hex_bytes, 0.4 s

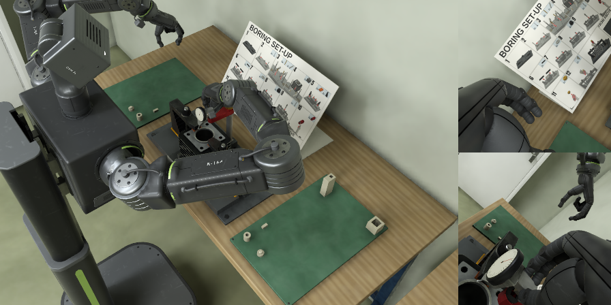R -49 934 967, -9 98 18, -55 -20 81, 10, tips 12 27 104, 20 51 105, 6 51 105, -8 36 47, -19 35 43. L -189 902 1239, 0 100 0, -95 0 -30, 39, tips 13 -13 105, 20 -65 105, 6 -65 106, -8 -34 55, -18 -32 50. Base. Camera 1162, 0 76 65, 100 0 0

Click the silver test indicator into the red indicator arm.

8007F4838800800800FFF80080080080080080080080080080080080080080080080080080080080080081F800800800800800800800800800800800800800800800800800800
